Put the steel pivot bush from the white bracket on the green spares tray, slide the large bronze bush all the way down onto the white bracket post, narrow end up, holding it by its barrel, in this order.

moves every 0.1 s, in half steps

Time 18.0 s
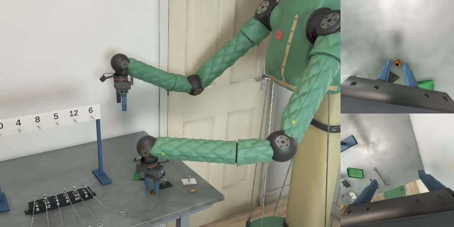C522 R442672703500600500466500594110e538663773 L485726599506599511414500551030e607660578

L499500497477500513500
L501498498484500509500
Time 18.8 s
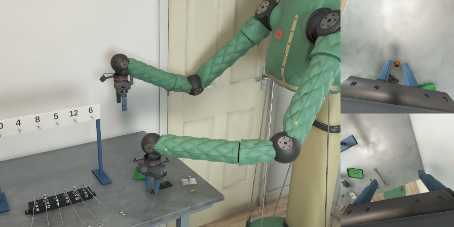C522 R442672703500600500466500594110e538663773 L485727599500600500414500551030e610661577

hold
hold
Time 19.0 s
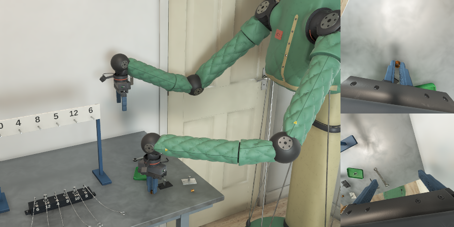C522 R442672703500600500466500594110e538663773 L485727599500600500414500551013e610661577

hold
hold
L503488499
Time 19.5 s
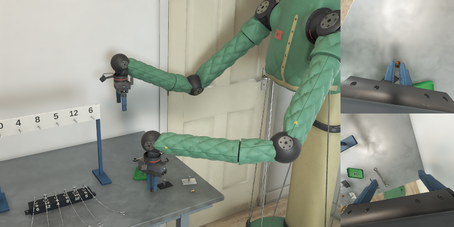C522 R442672703500600500466500594110e538663773 L485724599500600500414500551013e610661576

L534442518e508492484
L558450532
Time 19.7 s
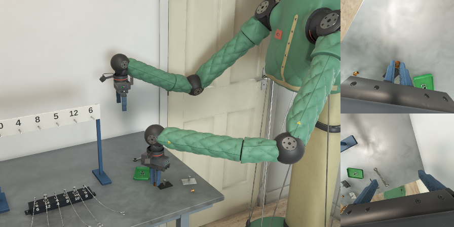C522 R442672703500600500466500594110e538663773 L488718601500600500414500551013e612660573

L582472546
L595496555
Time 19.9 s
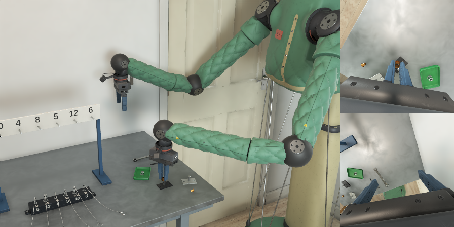C522 R442672703500600500466500594110e538663773 L499715607500600500414500552013e619662571

L597500556
L594502554500500500500e555520494
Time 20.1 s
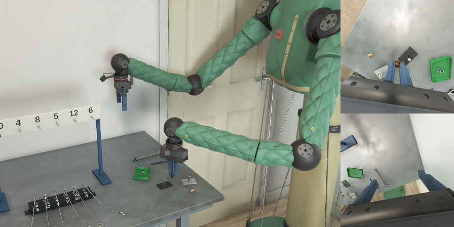C522 R443672703500600500466500594110e538663773 L508715613499600500414500551013e626665570

R502498501 L589502554e549518495
L576506545e540516501
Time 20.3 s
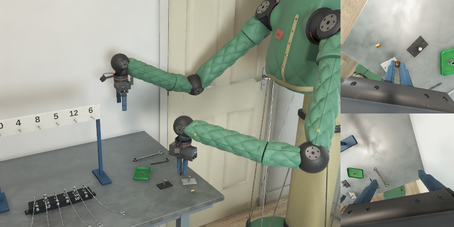C522 R442672703500600500466500594110e538663773 L518715618499600500414499552013e633667568

L555512533e525514505
L533512520
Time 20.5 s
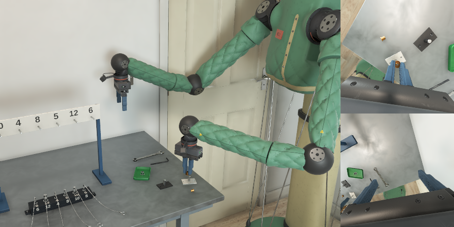C522 R443672703500600500466500594110e538663773 L522717621499600500414499551013e637668568

L513510509
L503504502
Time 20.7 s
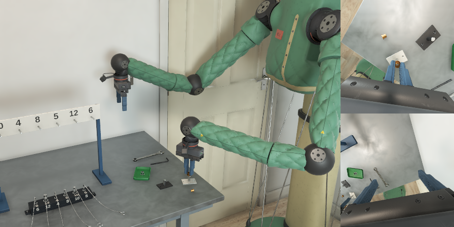C522 R442672703500600500466500594110e538663773 L523718621500600500414500551013e638669569

hold
hold
L504498501
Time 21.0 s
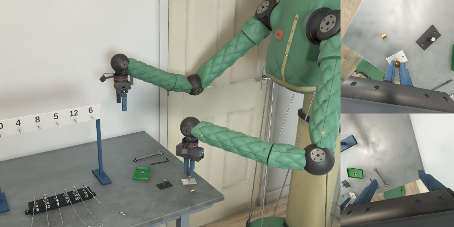C522 R442672703500600500466500594110e538663773 L523718621500600500414500551013e639669569

hold
hold
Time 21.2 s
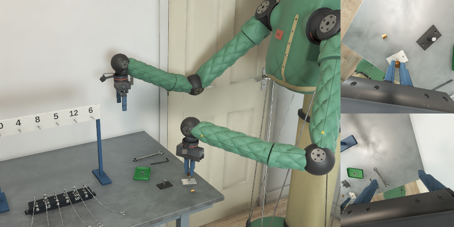C522 R443672703500600500466500594110e538663773 L523718621500600500414500551013e639669569

hold
L501498503
L501500506
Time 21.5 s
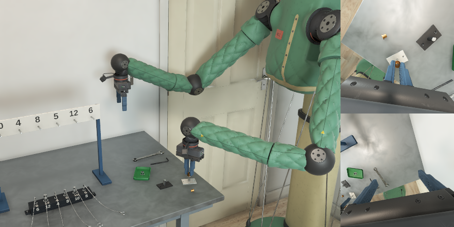C522 R442672703500600500466500594110e538663773 L523718621500600500414500551013e639669569

L502502504
L503502502
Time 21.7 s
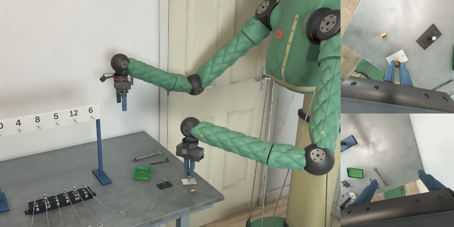C522 R442672703500600500466500594110e538663773 L523719622500600500414500552013e639669569

L502502501
L502502501
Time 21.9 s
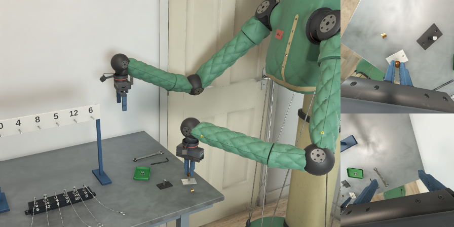C522 R442672703500600500466500594110e538663773 L523719622500600500414500551013e639669569

L502504501
L502506501
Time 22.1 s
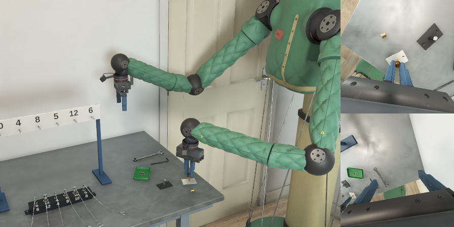C522 R442672703500600500466500594110e538663773 L523720622500600500414500551013e639669569

L502496501
hold
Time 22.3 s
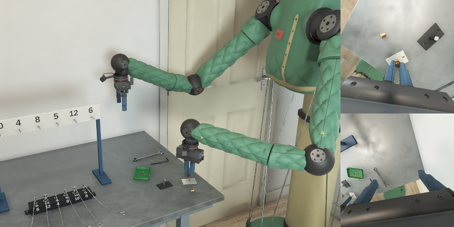C522 R442672703500600500466500594110e538663773 L523720622500600500414500552013e639670569

hold
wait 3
L502494501
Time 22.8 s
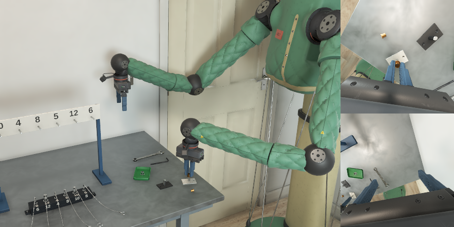C522 R442672703500600500466500594110e538663773 L523720622500600500414500551013e639669569

L502492501
L502490501
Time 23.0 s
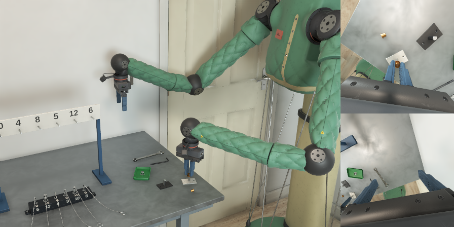C522 R442672703500600500466500594110e538663773 L523719622500600500414500552013e639669569

L502490501
hold
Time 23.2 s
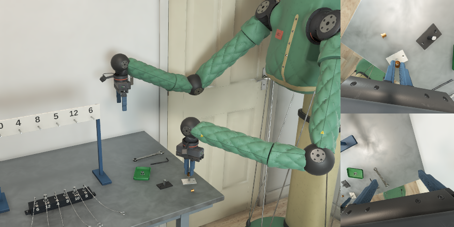C522 R442672703500600500466500594110e538663773 L523718622500600500414500551013e639669569

hold
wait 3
L503498499
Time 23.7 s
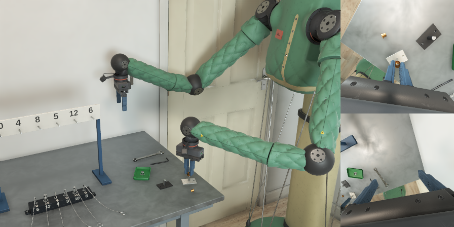C522 R442672703500600500466500594110e538663773 L523718622500600500414500551013e639669569

hold
L503500499
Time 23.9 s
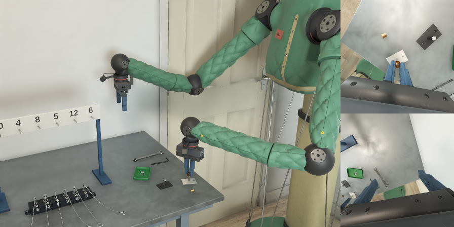C522 R442672703500600500466500594110e538663773 L523718622500600500414500551013e639669569

L502502501
L502504501
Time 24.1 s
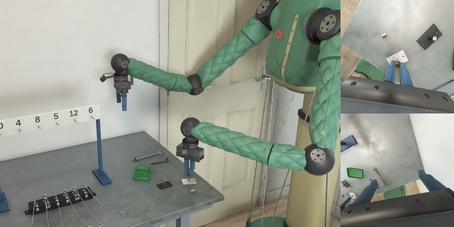C522 R442672703500600500466500594110e538663773 L523719622500600500414500552013e639669569

L502504501
L502504501
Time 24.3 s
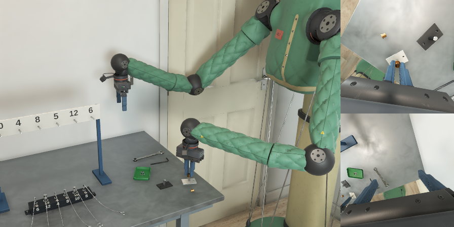C522 R442672703500600500466500594110e538663773 L523720622500600500414500552013e639670569

L502506501
L502508501
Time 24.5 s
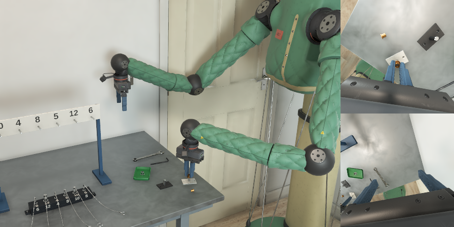C522 R442672703500600500466500594110e538663773 L523721622500600500414500551013e639670570

L502508501
L502506501
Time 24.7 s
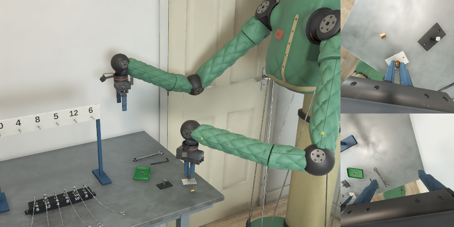C522 R442672703500600500466500594110e538663773 L523722622500600500414500551013e639670570

L502506501
L502508501
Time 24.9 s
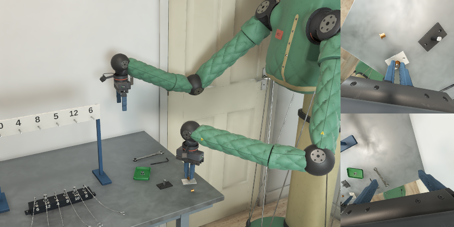C522 R442672703500600500466500594110e538663773 L523723622500600500414500552013e639670570

L502510501
L502508501
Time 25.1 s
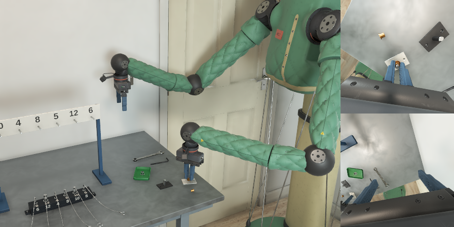C522 R442672703500600500466500594110e538663773 L523724622500600500414500552013e640671570

L502506501
hold
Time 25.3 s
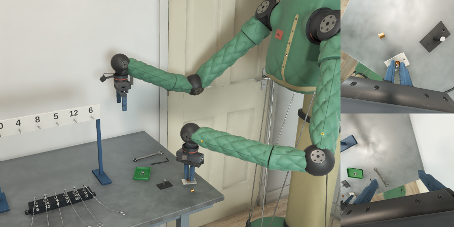C522 R442672703500600500466500594110e538663773 L524725622500600500414500551013e640671571

L502502501
hold
L502496501
hold
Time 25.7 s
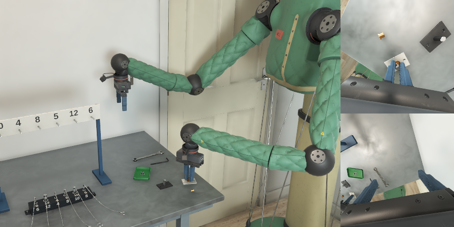C522 R442672703500600500466500594110e538663773 L524725622500600500414500552013e640671571

hold
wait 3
L502498501500500500519
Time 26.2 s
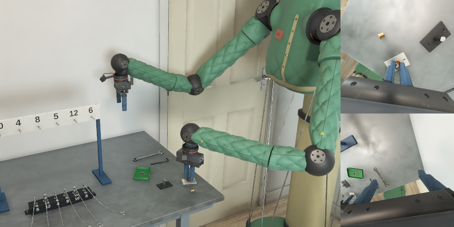C522 R442672703500600500466500594110e538663773 L523725622500600500414500551013e640671571

hold
hold
